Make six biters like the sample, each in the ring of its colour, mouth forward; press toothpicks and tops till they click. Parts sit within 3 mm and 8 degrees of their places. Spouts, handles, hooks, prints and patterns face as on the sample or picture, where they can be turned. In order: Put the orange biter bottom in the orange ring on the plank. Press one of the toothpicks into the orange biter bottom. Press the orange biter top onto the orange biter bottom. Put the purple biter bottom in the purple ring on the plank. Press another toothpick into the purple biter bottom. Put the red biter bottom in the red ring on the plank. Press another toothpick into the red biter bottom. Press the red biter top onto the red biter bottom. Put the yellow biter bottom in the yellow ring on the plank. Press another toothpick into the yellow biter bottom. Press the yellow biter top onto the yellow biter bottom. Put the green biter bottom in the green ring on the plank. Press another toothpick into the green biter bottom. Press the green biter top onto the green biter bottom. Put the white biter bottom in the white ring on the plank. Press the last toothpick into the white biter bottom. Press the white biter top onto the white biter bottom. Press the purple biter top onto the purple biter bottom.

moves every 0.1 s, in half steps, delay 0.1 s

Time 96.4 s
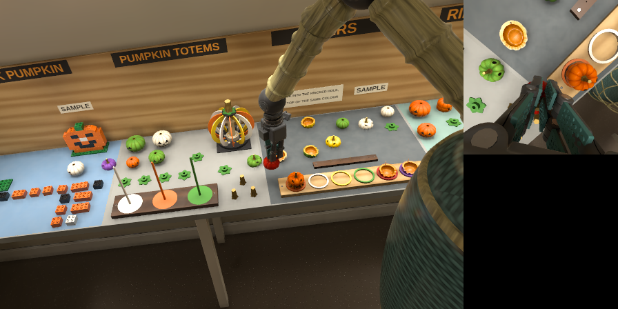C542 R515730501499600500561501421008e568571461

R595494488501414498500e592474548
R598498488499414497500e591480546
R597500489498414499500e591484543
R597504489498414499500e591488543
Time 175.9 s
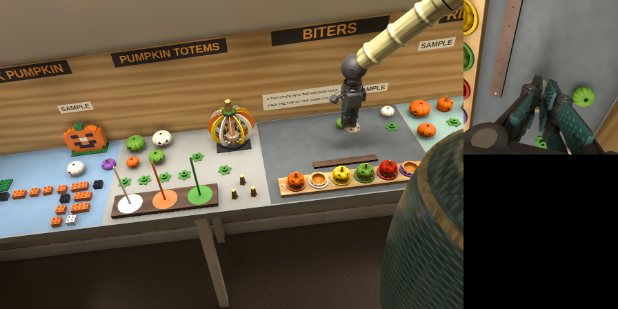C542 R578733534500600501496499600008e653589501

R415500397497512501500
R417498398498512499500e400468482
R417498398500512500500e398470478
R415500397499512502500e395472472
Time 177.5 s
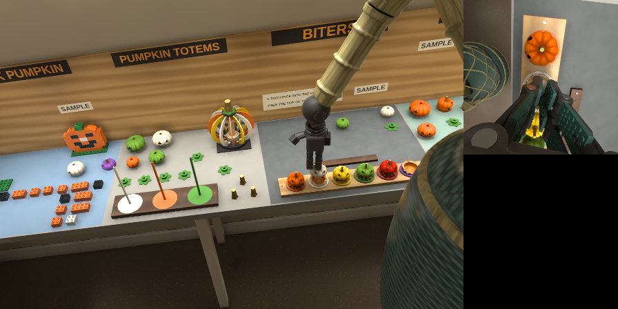C542 R542736490500600500514500599008e607578490

hold
hold
hold
R501508498
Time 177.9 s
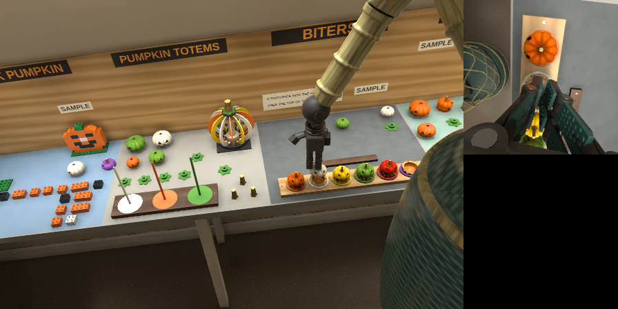C542 R542736490500600500514500599008e607578490

R504514497
R503516499
R500516500500502500500
R500516500
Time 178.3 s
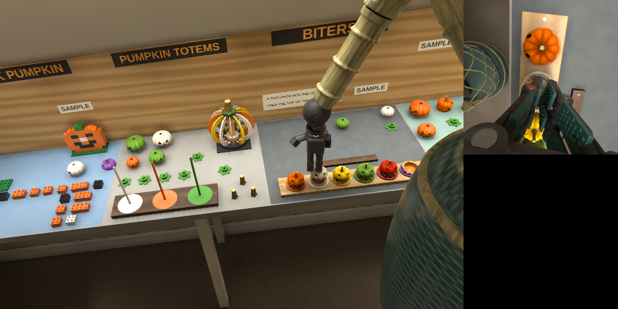C542 R542740490500600500515500599008e604579490

R500518500
R501522498
R501524498e485516506
R501526498
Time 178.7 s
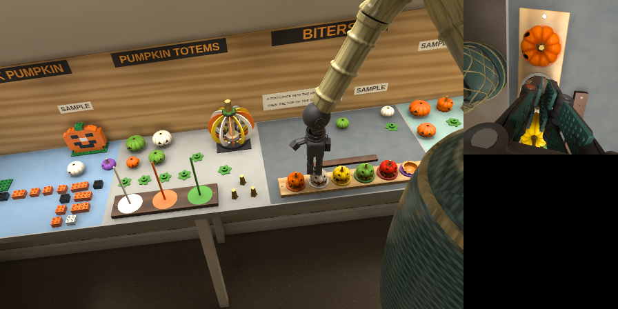C542 R542743490500600500515500599009e602581491

R500532500
R501528498
hold
hold
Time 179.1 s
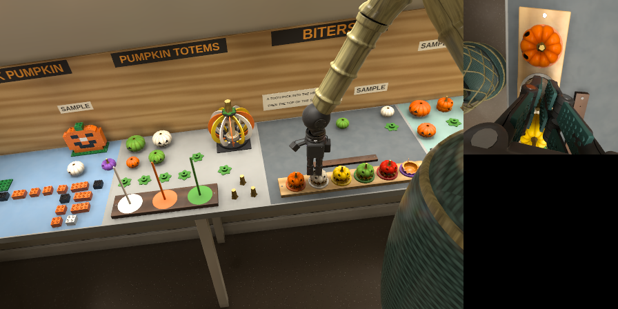C542 R542743490500600500515500599009e601582491

R500510500
R500494500
R500478500
R501468498
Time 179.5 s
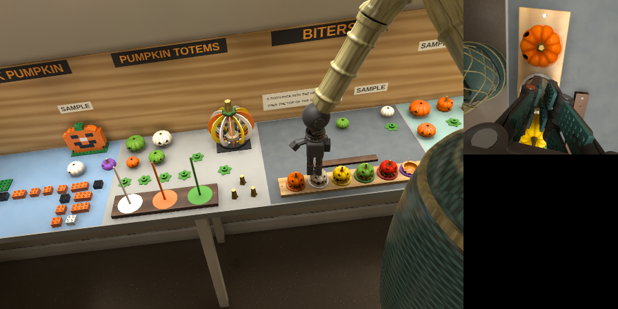C542 R542742490500600500515500599008e603581491

R497474496
hold
R495498502
hold
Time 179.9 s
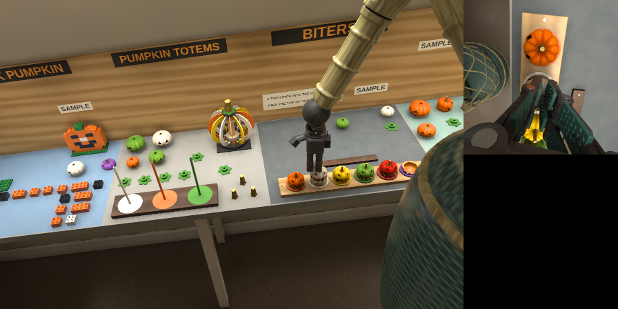C542 R542739490500600500515500599008e604579490

hold
R501498498
hold
hold
R503514499
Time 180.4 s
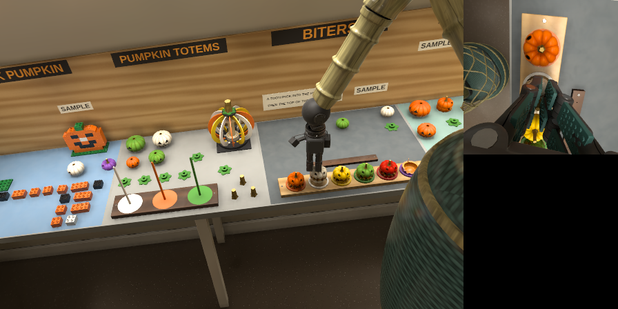C542 R542738490500600500515500599008e605579490

R504526500e488518509
R502524501
R500516500500500500515
hold
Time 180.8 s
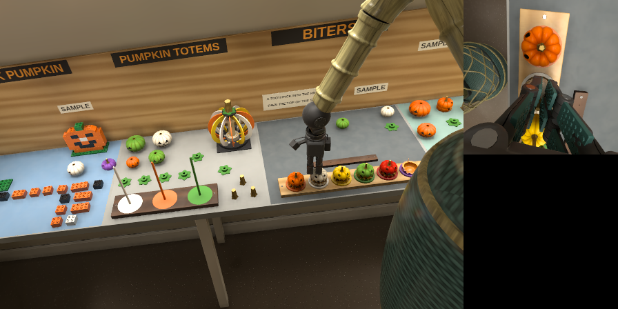C542 R542743490500600500515500599008e602582491

hold
hold
hold
R500502500
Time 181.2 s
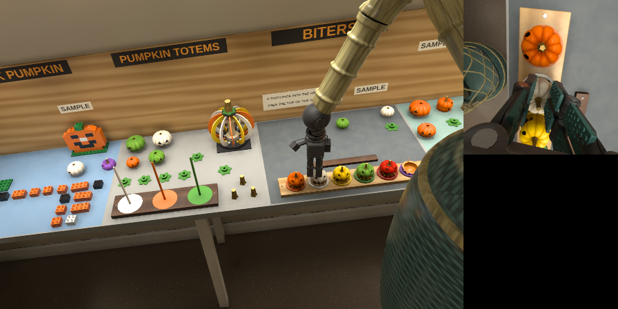C542 R542743490500600500515500599023e602581491

hold
hold
R500478500
R500456500
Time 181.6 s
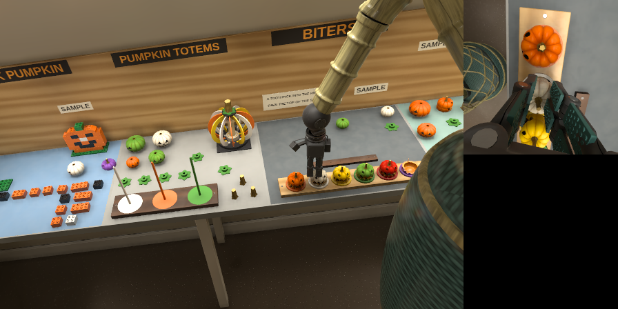C542 R542743490500600500515500599024e603580491

R500452500
R501462498
R498478499
hold
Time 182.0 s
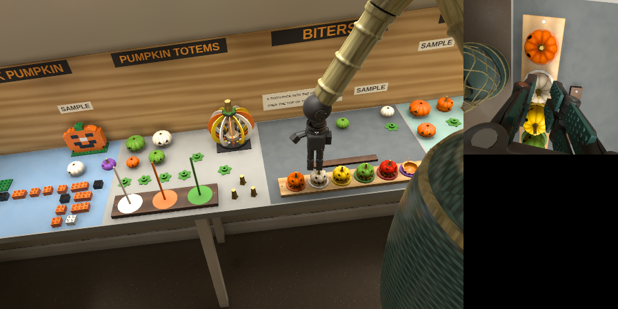C542 R543734490499600500515500599024e609576489

hold
hold
hold
hold
B502500505
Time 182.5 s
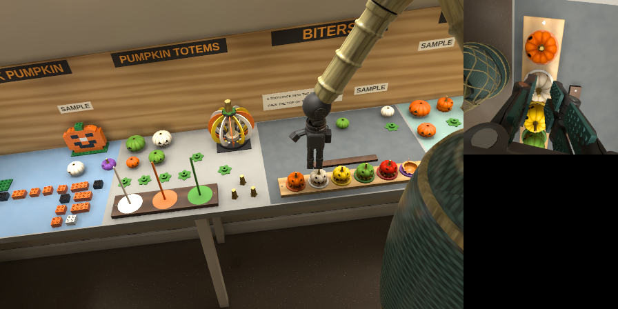C542 R542733490500600500515500599024e609576489

B507500515
B511500526
B515501536
R496502498 B520501546
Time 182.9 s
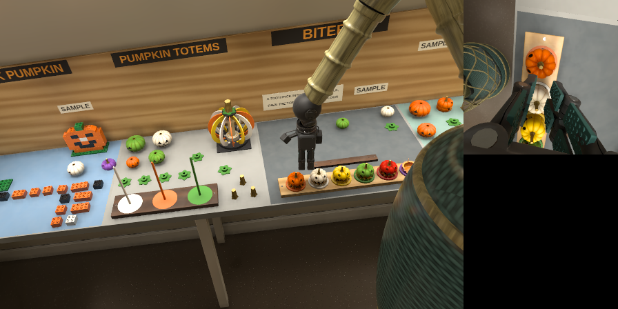C542 R529733489499600500508500600024e595576493

R496500498 B523501553
B526501560
R498500499 B529502567
R496500498 B532502573
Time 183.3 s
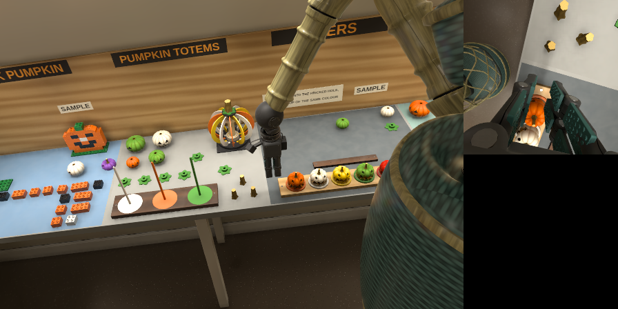C542 R496733482499600500490500599024e561576498

R496500498501498498500 B533502575
B534502577
R501498498500500500500 B534503579
B534503579
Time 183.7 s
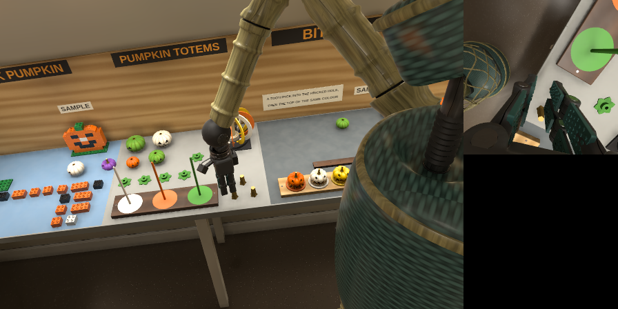C542 R457733464500600500466500594024e515576494

B533502574
B531502569
B529502566
B526502559
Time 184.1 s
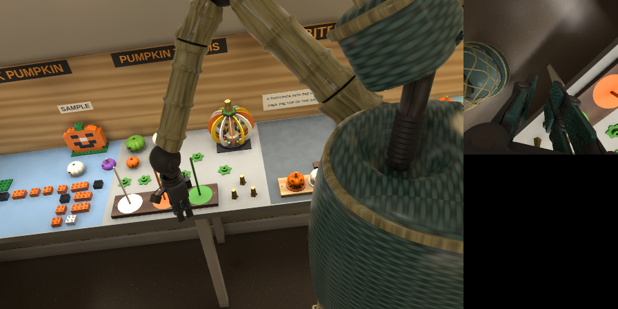C542 R425733440500600500446500584024e476576482

B522501551
B518501542
B515501534
R504498502 B510501523
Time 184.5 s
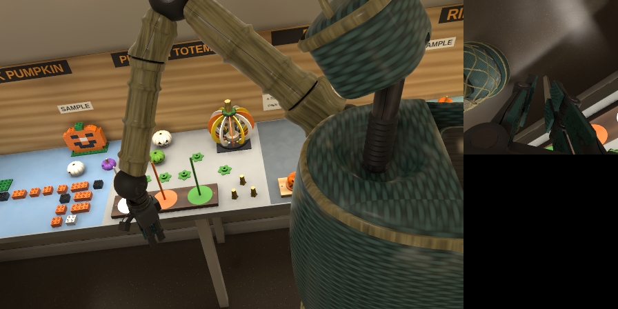C542 R408733422500600500436500576024e453576471

B505501512
R504498502
R504498502
hold
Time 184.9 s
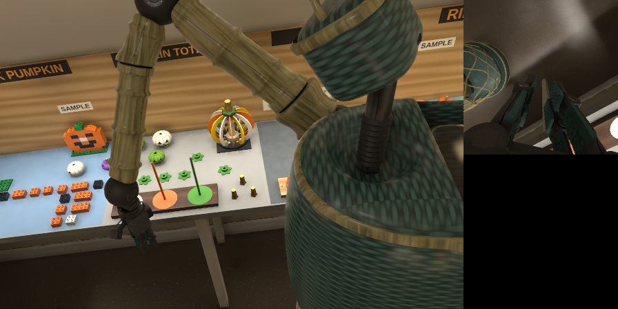C542 R406733419500600500434500575024e450576469

hold
hold
hold
R481482522500504500533 B500500500
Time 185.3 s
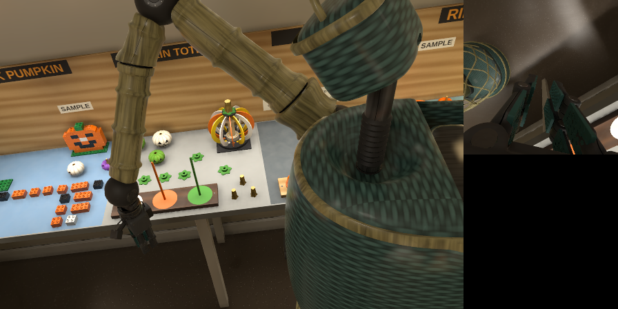C542 R406733419500600500434500575023e450576469

R457466545500506500500
R437450566500508500500
R427442579500512500500e537510575
R425438582500512500500e537510570
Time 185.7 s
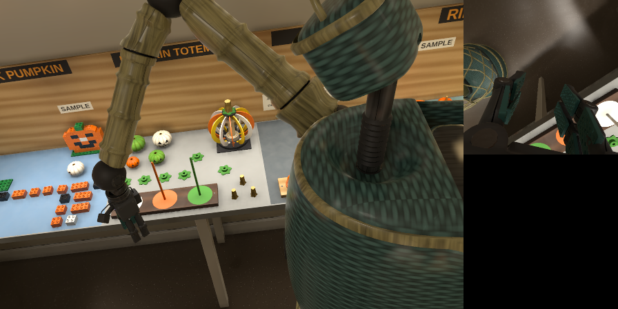C542 R393723432500600500439500579057e456577483

R424436584500512500500e532510558
R423436586502512501500e527508547
R427438588502512501500
R429446591502514501500
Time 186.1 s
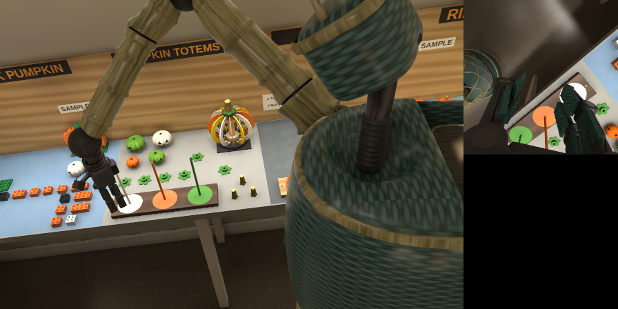C542 R377709451500600500447500585056e463579494

R429456596502514501500
R429482600502512501500e494536528
R432512604500512500500
R437540607500514500500
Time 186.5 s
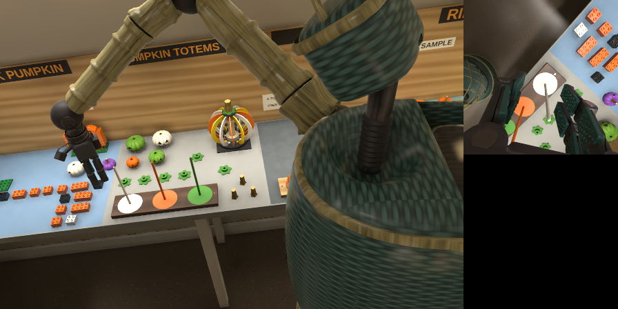C542 R362705473500600499455501589057e462587501

R443554603502514501500
R449558602504512502500e469566519
R451558601504512502500
R454562605501512503500
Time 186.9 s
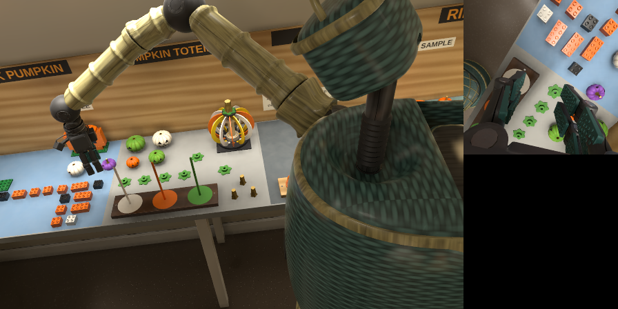C542 R350716496501600500464501593057e454602505

R457564604501512503500
R460562606502512501500
R462562607504512502500e470592509
R463564605504512502500
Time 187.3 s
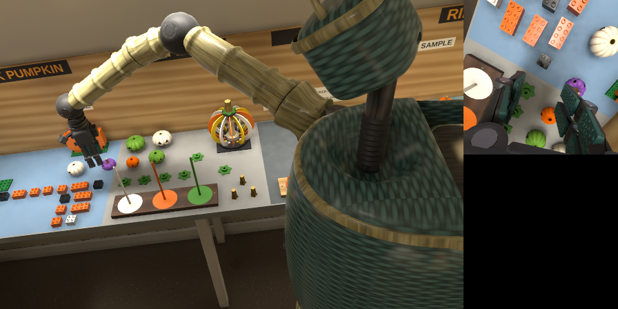C542 R341730520501600499473501596057e448620507

R466568600504512502500
R474570577501510503500
R484564546
R494538519504502502500
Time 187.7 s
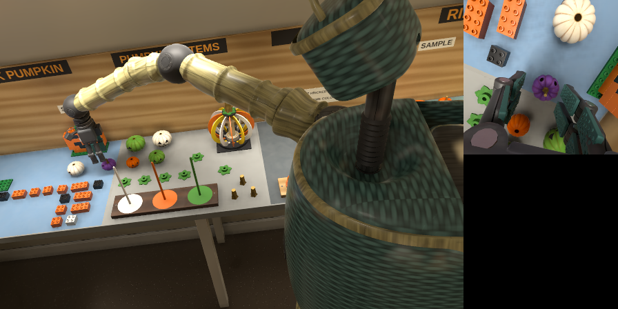C542 R335744538501600499480501598057e441641505

hold
R498498495
hold
R498502499
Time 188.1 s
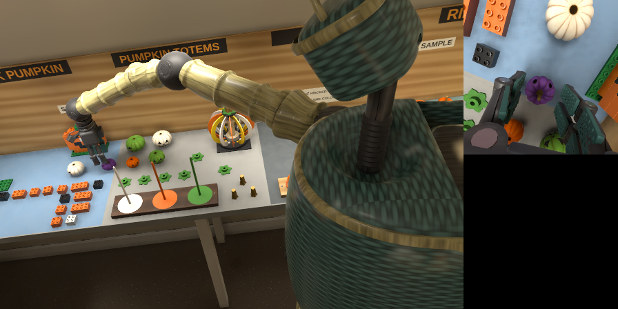C542 R335746538500600500480500598056e441643505

R497516501
R497528501
R498528499
R500518500
